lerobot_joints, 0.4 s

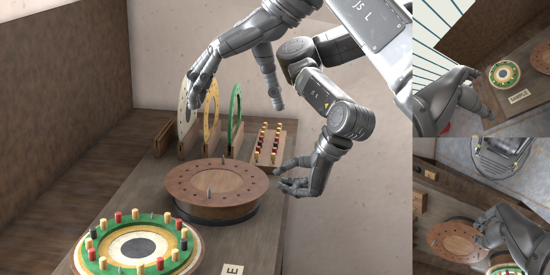R joints 68 3 -106 111 41 -103 -51, 339 1 102, 87 -29 -41, -40 10 -91, 12, tips 14 23 124, 28 50 125, 7 51 126, -10 43 56, -21 42 51. L joints 71 70 -38 121 75 -95 40, 414 319 394, 0 0 -100, -100 5 0, 96, tips 15 12 123, 21 -106 124, 4 -106 125, -13 -107 122, -28 -104 102. Torso joints 333. Base. Camera 347 998 620, 15 -91 -39, -99 -16 0
{"right_j1.pos": 68.3, "right_j2.pos": 3.4, "right_j3.pos": -106.1, "right_j4.pos": 111.2, "right_j5.pos": 41.2, "right_j6.pos": -103.1, "right_j7.pos": -51.1, "right_grip.pos": 13, "right_thumb_x.pos": 13.9, "right_thumb_y.pos": 23.1, "right_thumb_z.pos": 124.1, "right_index_x.pos": 27.9, "right_index_y.pos": 50.1, "right_index_z.pos": 125.3, "right_middle_x.pos": 7.2, "right_middle_y.pos": 50.8, "right_middle_z.pos": 126.2, "right_ring_x.pos": -9.9, "right_ring_y.pos": 43.3, "right_ring_z.pos": 55.7, "right_little_x.pos": -21.4, "right_little_y.pos": 42.1, "right_little_z.pos": 50.7, "left_j1.pos": 71.1, "left_j2.pos": 69.6, "left_j3.pos": -37.8, "left_j4.pos": 121.4, "left_j5.pos": 75.3, "left_j6.pos": -95.1, "left_j7.pos": 40.3, "left_grip.pos": 100, "left_thumb_x.pos": 15.1, "left_thumb_y.pos": 12.0, "left_thumb_z.pos": 123.1, "left_index_x.pos": 21.1, "left_index_y.pos": -105.7, "left_index_z.pos": 124.2, "left_middle_x.pos": 4.0, "left_middle_y.pos": -106.2, "left_middle_z.pos": 125.3, "left_ring_x.pos": -12.5, "left_ring_y.pos": -106.9, "left_ring_z.pos": 121.5, "left_little_x.pos": -28.1, "left_little_y.pos": -104.4, "left_little_z.pos": 102.2, "t1.pos": 333.5, "forward.pos": 0.0, "left.pos": 0.0, "turn_left.pos": 0.0}

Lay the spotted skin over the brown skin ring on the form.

{"right_j1.pos": 70.7, "right_j2.pos": 6.8, "right_j3.pos": -97.4, "right_j4.pos": 114.6, "right_j5.pos": 46.2, "right_j6.pos": -106.2, "right_j7.pos": -42.6, "right_grip.pos": 27, "right_thumb_x.pos": 14.9, "right_thumb_y.pos": 26.0, "right_thumb_z.pos": 124.0, "right_index_x.pos": 24.9, "right_index_y.pos": 66.1, "right_index_z.pos": 125.3, "right_middle_x.pos": 6.2, "right_middle_y.pos": 67.8, "right_middle_z.pos": 125.2, "right_ring_x.pos": -9.9, "right_ring_y.pos": 40.4, "right_ring_z.pos": 65.7, "right_little_x.pos": -20.4, "right_little_y.pos": 39.1, "right_little_z.pos": 58.7, "left_j1.pos": 71.1, "left_j2.pos": 69.6, "left_j3.pos": -37.8, "left_j4.pos": 121.4, "left_j5.pos": 75.3, "left_j6.pos": -95.2, "left_j7.pos": 40.3, "left_grip.pos": 100, "left_thumb_x.pos": 15.1, "left_thumb_y.pos": 12.0, "left_thumb_z.pos": 123.1, "left_index_x.pos": 21.1, "left_index_y.pos": -105.6, "left_index_z.pos": 124.2, "left_middle_x.pos": 4.0, "left_middle_y.pos": -106.2, "left_middle_z.pos": 125.3, "left_ring_x.pos": -12.5, "left_ring_y.pos": -106.9, "left_ring_z.pos": 121.5, "left_little_x.pos": -28.1, "left_little_y.pos": -104.4, "left_little_z.pos": 102.2, "t1.pos": 333.3, "forward.pos": 0.0, "left.pos": 0.0, "turn_left.pos": 0.0}
